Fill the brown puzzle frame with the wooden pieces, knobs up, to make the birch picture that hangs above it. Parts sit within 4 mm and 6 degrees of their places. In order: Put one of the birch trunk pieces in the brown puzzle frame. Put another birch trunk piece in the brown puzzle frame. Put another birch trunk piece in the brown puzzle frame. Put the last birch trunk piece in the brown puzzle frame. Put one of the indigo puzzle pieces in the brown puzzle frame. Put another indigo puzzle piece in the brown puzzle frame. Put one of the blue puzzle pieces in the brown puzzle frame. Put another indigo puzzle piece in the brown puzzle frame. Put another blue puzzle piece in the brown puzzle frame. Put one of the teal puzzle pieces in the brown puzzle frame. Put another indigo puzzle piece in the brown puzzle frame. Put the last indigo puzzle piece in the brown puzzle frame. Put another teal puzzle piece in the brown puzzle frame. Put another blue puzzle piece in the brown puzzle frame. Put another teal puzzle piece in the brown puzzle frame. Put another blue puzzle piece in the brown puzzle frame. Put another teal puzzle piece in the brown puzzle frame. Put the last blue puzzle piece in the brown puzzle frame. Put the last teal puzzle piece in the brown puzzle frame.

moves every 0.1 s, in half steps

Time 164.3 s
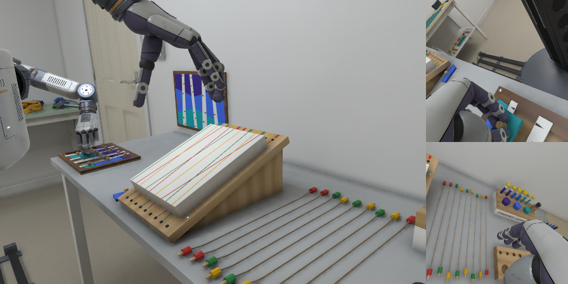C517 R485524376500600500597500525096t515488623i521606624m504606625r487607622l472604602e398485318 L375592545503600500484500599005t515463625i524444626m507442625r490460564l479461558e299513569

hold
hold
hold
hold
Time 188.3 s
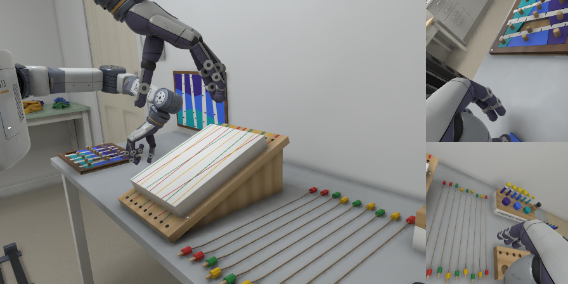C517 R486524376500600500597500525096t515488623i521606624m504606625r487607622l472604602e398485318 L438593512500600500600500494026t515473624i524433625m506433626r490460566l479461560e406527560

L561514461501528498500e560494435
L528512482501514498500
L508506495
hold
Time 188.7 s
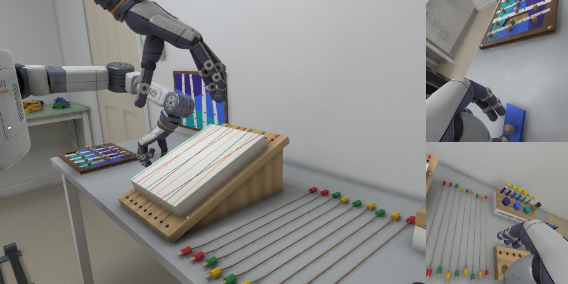C517 R486524376500600500597500525096t515488623i521606624m504606625r487607622l472604602e398485318 L446595507500600500598500481026t515473624i524433625m506433626r490460566l479461560e414527551

hold
hold
hold
hold
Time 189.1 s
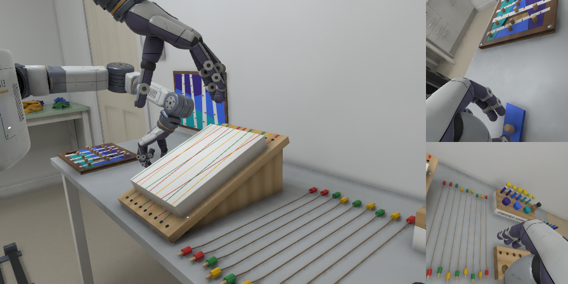C517 R486524376500600500597500525096t515488623i521606624m504606625r487607622l472604602e398485318 L446595507500600500598500481026t515473624i524433625m506433626r490460566l479461560e414527551

L499514502t500496500i500505500m500506500
L499528502
L498532499t500496500i500505500m500506500
L500524500t500496500i500504500
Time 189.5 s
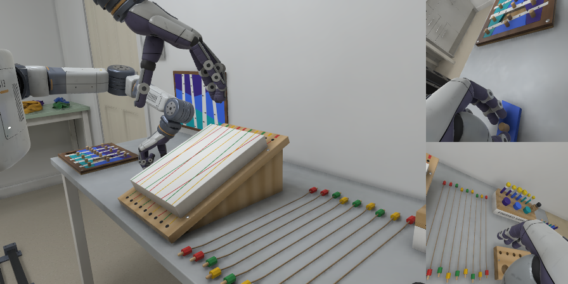C517 R486524376500600500597500525096t515488623i521606624m504606625r487607622l472604602e398485318 L446600507500600500598500481016t515469624i524438625m506439626r490460566l479461560e414529551

L500512500t500499500i500501500
Lt500499500i500501500m500502500r500500499l500500499
Lt500499500i500502500r499500500
Lr500500499
Li500501500m500499500r500500501l500500501
Lt500496500i500506500m500506500
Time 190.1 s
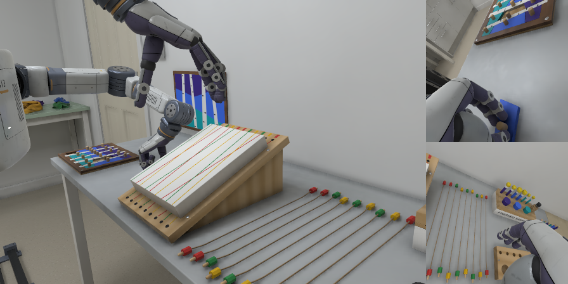C517 R486524376500600500597500525096t515488623i521606624m504606625r487607622l472604602e398485318 L446601507500600500598500481012t515467624i524441626m506441626r490460565l479461559e414530551

Lt500496500
Lt500496500i500506500
Lt500499499i500502499m500501499
Lt500498499m500501499r500500499l500500499
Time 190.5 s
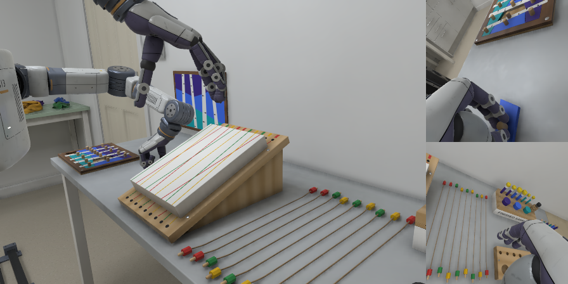C517 R486524376500600500597500525096t515488623i521606624m504606625r487607622l472604602e398485318 L446601507500600500598500481006t515466625i524445626m507445626r490460566l479461560e414530551

Lr500499498l500499498
L500488500
L500466500
L500452500e501466503
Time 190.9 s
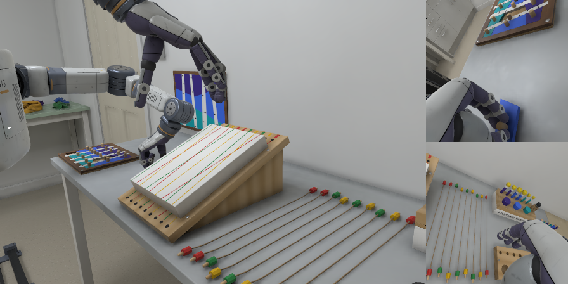C517 R486524376500600500597500525096t515488623i521606624m504606625r487607622l472604602e398485318 L446599507500600500598500481006t515466624i524445625m507445626r490459564l478460558e414529551

L500452500e501452503
L500468500e503462497
L500484500e500482500
Le500496500
